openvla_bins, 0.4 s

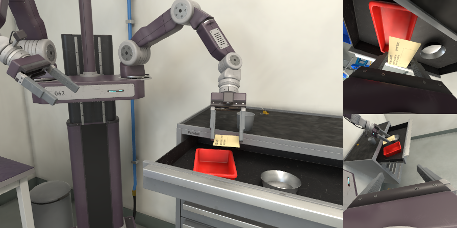R -317 -61 753, 79 61 10, -17 36 -92, 110. L 173 73 798, -11 94 -33, 97 4 -23, 76. Camera 403, 0 -97 -25

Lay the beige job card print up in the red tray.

128 128 128 128 128 128 255 103 152 132 143 113 126 171
